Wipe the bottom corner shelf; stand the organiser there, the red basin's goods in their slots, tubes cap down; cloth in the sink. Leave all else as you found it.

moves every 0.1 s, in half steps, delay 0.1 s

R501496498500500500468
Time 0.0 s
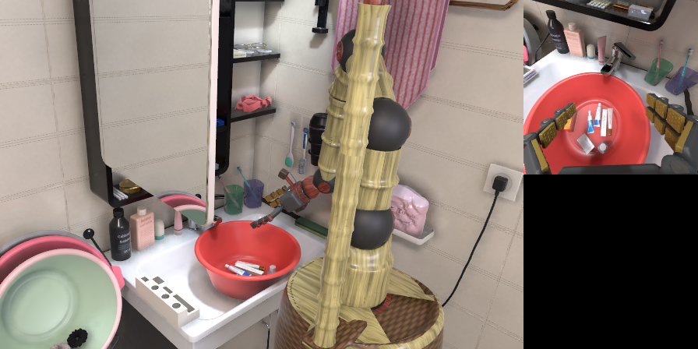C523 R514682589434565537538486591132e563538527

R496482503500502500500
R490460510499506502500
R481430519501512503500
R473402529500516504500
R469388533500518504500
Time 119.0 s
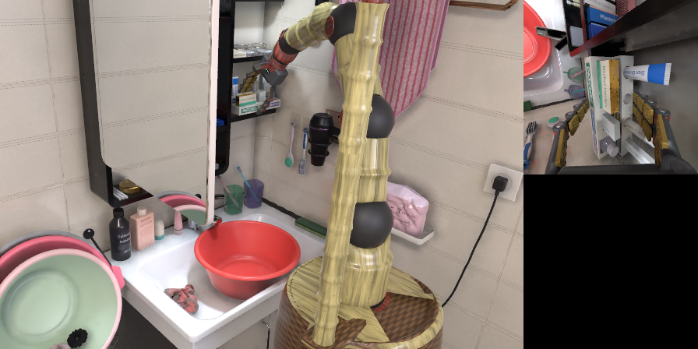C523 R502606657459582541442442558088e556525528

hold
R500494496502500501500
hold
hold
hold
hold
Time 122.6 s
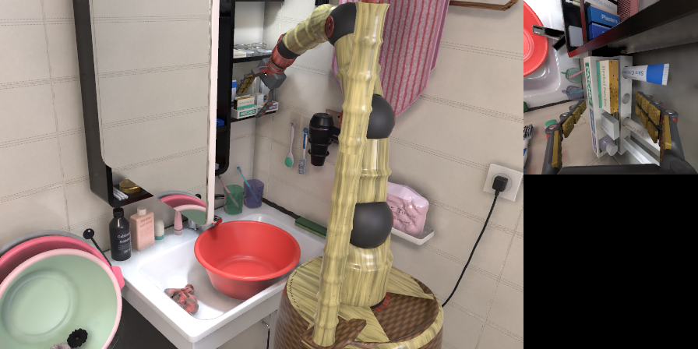C523 R501607657457579544443439555100e555525528

R509464487520500522500
R502476496514500516500
R491492509
R481498515502500501500
R479498514
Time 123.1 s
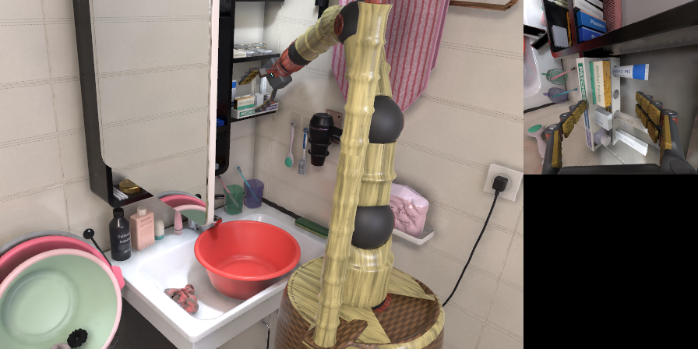C523 R501602657448567553452426546100e559523521

R483496511
R489496508
R490496506
R491496504
R495496502
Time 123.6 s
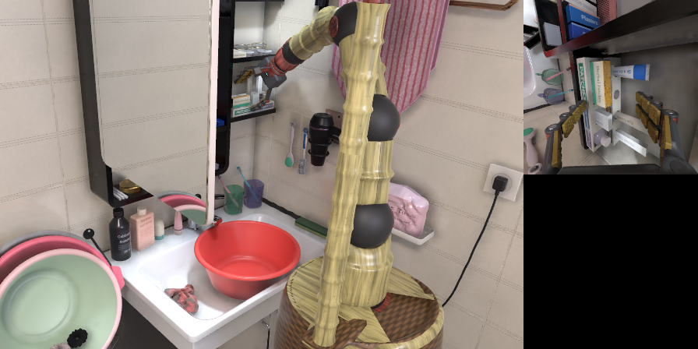C523 R497602660448567553452426546100e557524525

hold
hold
R507494490
R519492476499500497500
R539492448490500488500
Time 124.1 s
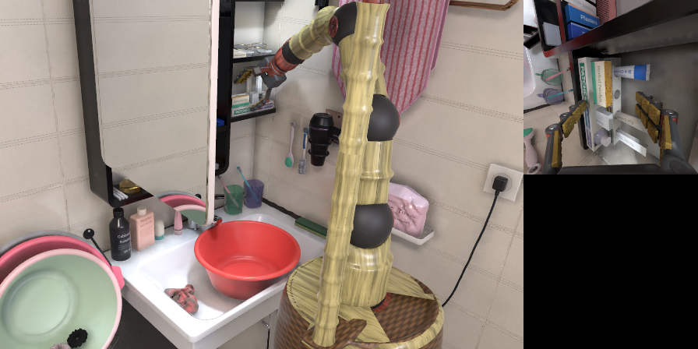C523 R498602660448567553452426547100e557524525

R554494420481500481500
R548500406481500481500
R529512400486500484460
R510528401491496486460
R501544410498488487460
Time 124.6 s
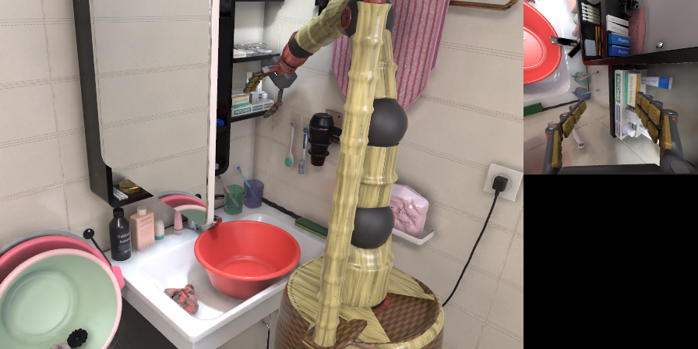C523 R507603638458579544442439555100e561518510

R506568429505474482500
R518590449511462474460
R526604464512452470460
R531610471513446468460
R531612471513446468464
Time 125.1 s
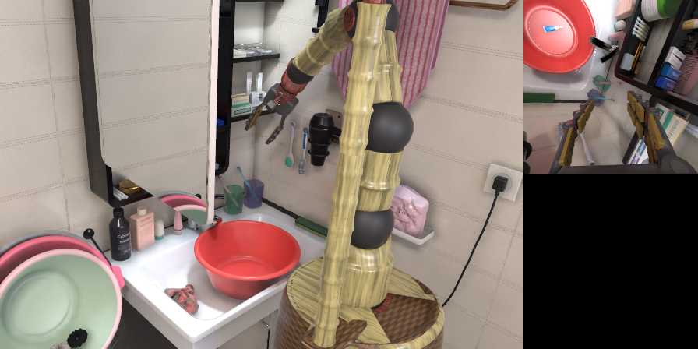C523 R511626622463585537417452527064e561518505

R527610467513446468500
R521606461510444469500
R515604456509446471500
R508602452506446472500
R501600446504446471500
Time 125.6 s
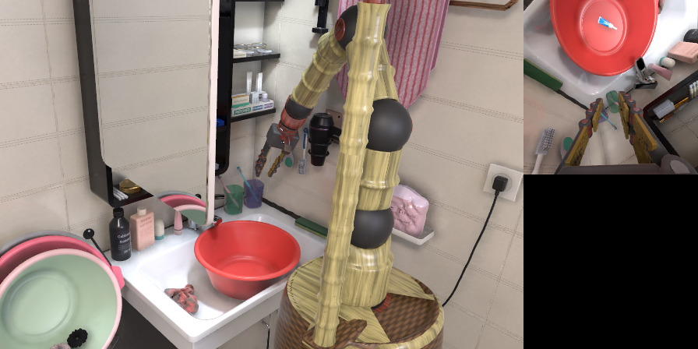C523 R516657612471591528406477476033e559525514

R494596440502448471500
R487594434500448475500
R481592429497448476500
R481592426494450477500
R477590424493450478500
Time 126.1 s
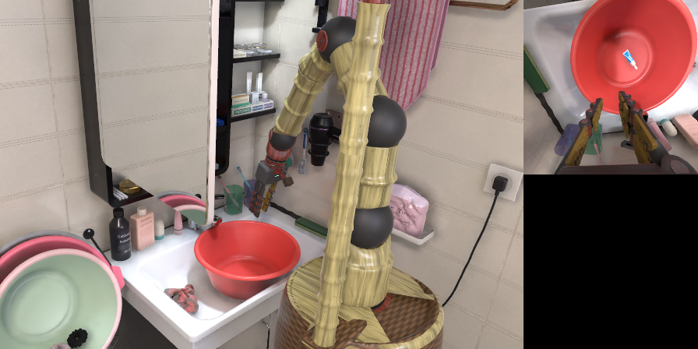C523 R513684596483597515427498432033e551532524

R477590424492448480500
R478590427491450484500
R481590433490454485500
R483590450492464489500
R487586466494476494500
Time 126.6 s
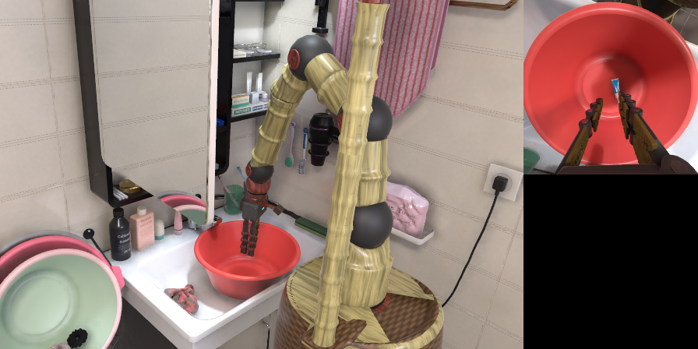C523 R507709577497600502464501407033e536545533

R492578480496488498500
R498566492
R499546497
R500526500
hold
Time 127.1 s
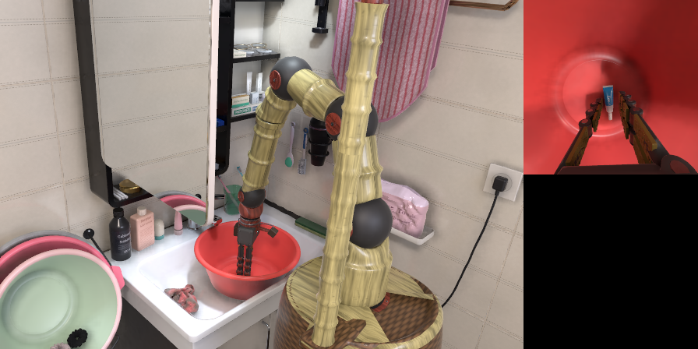C523 R505728574499600499472499404033e526559542

R501500498
hold
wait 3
R503498499
R504498502
hold
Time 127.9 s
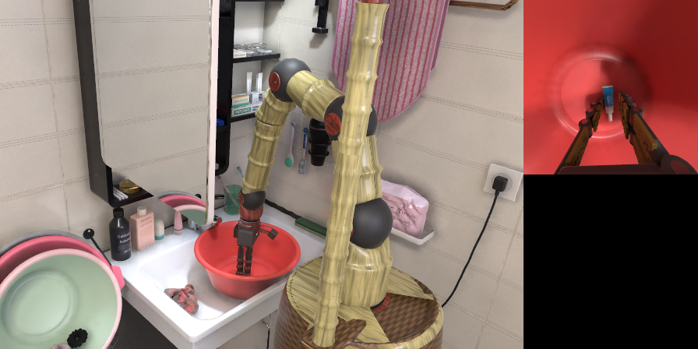C523 R505729573498600500472499404033e526560543

hold
hold
R502498501500498500500
R502502505502494501500
R501506507503490499500
R501508503
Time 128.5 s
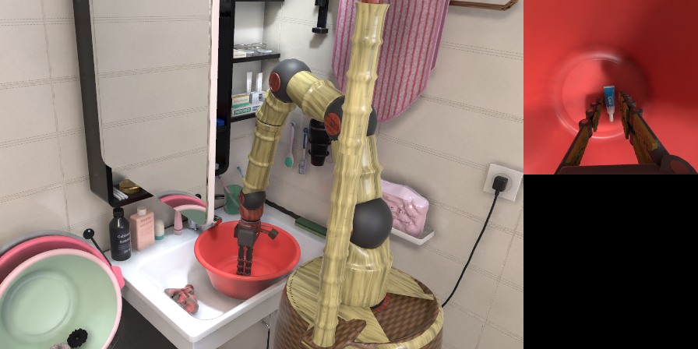C523 R505729574498600500474499404033e526561544

R500508500
R503508499
R503508499
R501508498
R501508498
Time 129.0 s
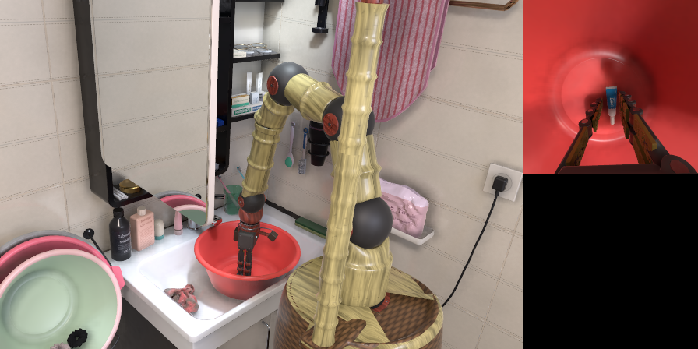C523 R505732575499600500476500403033e525564545

R501506498
R501504498
R500504500
R502504501
R503504499
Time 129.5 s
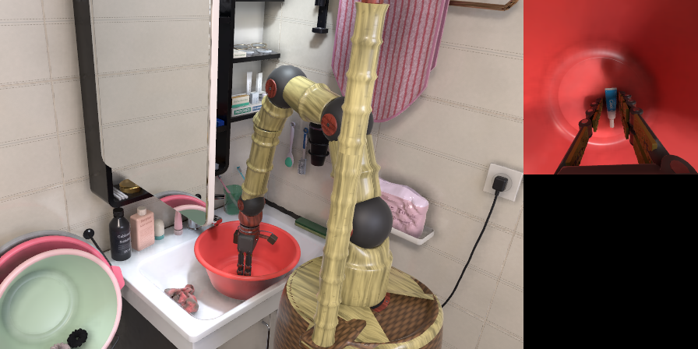C523 R505735575499600501476500403033e524566546

R501504498
R501496498
hold
hold
R503498499
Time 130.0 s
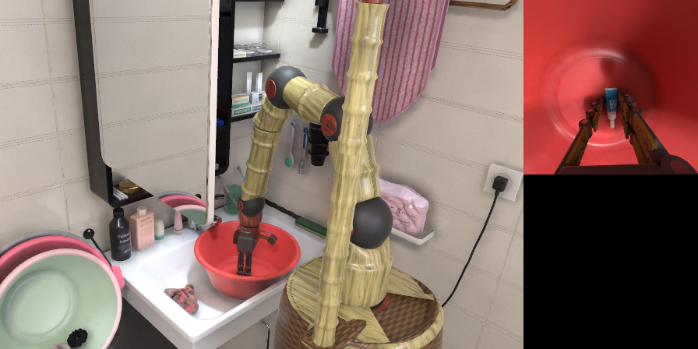C523 R505735575499600500476500403033e524566546

hold
hold
R501498498500500500482
hold
hold
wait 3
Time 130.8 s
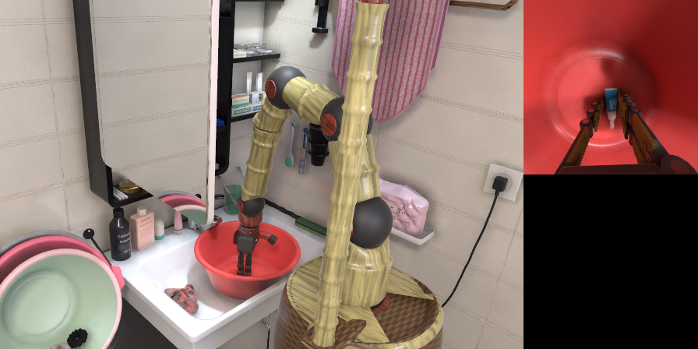C523 R505735575499600500476500403028e524566546

hold
hold
R503490499
R503478499502500501493
R501470498502500501504
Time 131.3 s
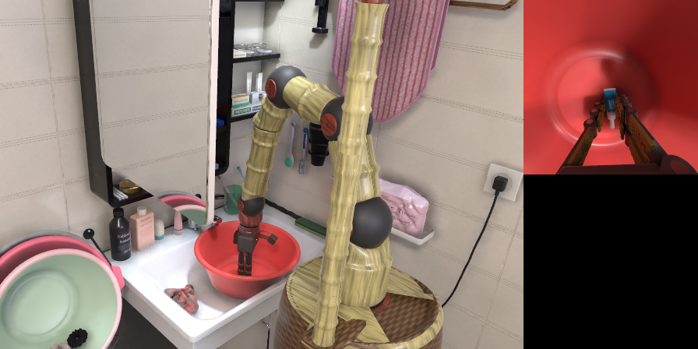C523 R505734575499600501476500403021e524566546

R501468498
R501474498
hold
hold
hold
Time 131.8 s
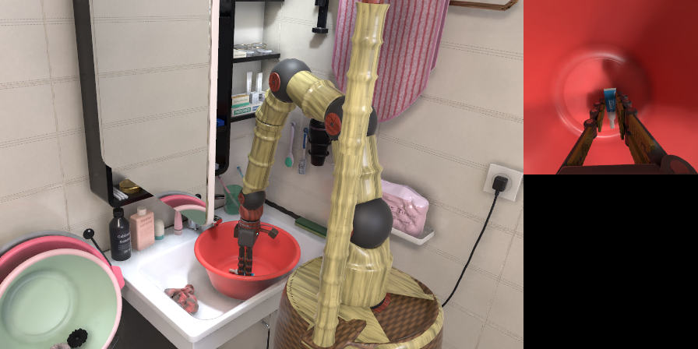C523 R505729575499600501476501403021e526561543

hold
hold
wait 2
R504474500
R505446503499502502500
R509420514502516505500
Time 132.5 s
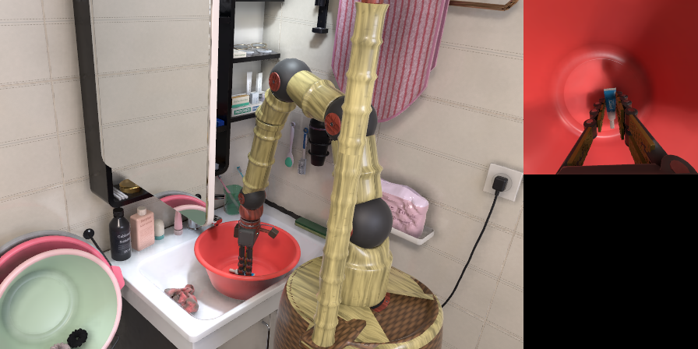C523 R505728575499600501476501403021e526559543

R509406525502534510500
R508402540500552516500
R508404549499564522500
R505406555498570524500
R505406555497570526500
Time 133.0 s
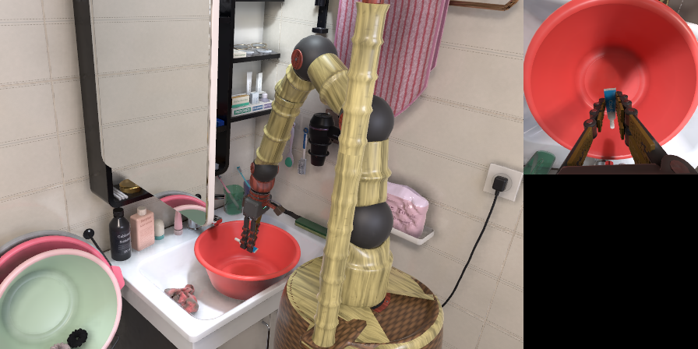C523 R507704583487599505443497418021e540543533

R506408553495568527500
R507406551491568529500
R505404550488566530500
R505406550488566530500
R502408551487564532500
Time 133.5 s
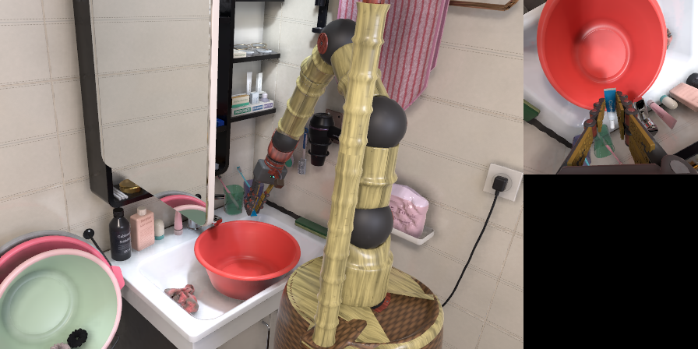C523 R508679598468594514408474470021e552533524

R501408548487564534500
R500408547486564535500
R499410545485562537500
R497410544485560540500
R498410542485558540500
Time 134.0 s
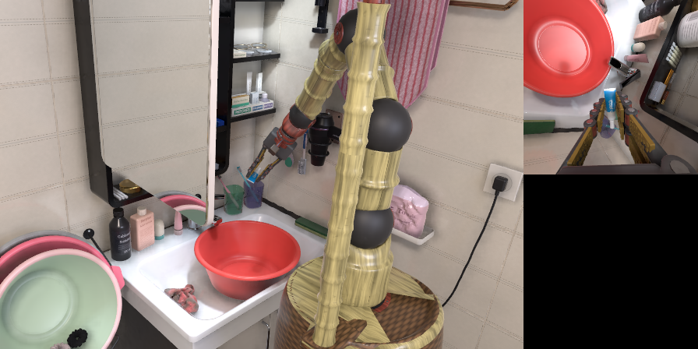C523 R508654612452583527422445530021e559526516

R496410541486556543500
R494412540487556545500
R493414539485554549500
R491414538486550552500
R490414536487548554500
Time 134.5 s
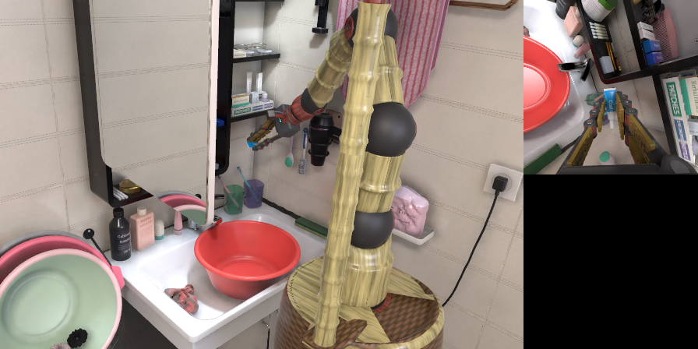C523 R507631624441566546476431568021e563523508

R489414533488546557500
R489414533489542560500
R489416533488538561500
R489416533488534564500
R487416532487528566500
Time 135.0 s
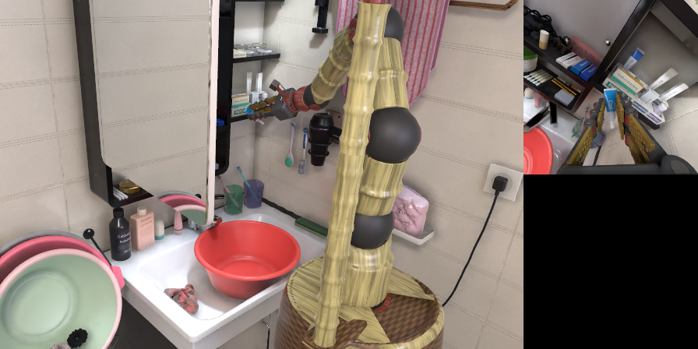C523 R504608635436539566541446573021e564523502

R487418532487524566500
R487422534488518564500
R484436534491512554500
R482454538495508543500
R478472541497504528500
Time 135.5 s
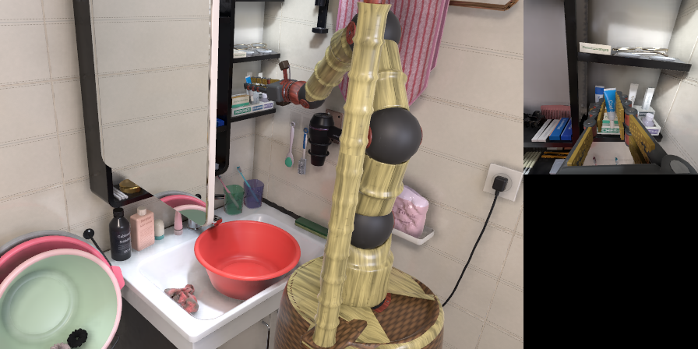C523 R501588645436509577576489564021e563525504

R476488541499502515500
R473496542
R473500542
R476500537
R481502531
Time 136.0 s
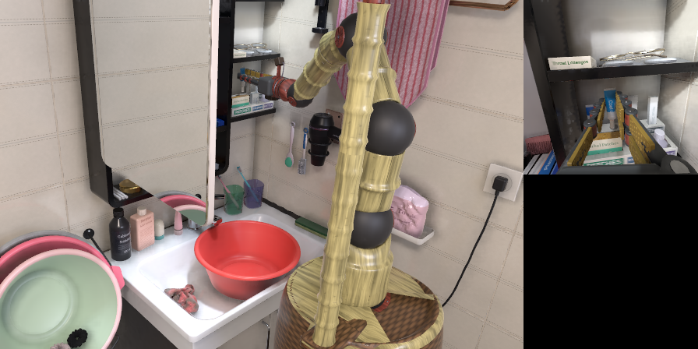C523 R494585658437501578578501563021e559529516

R487500520
R492498511
hold
hold
hold
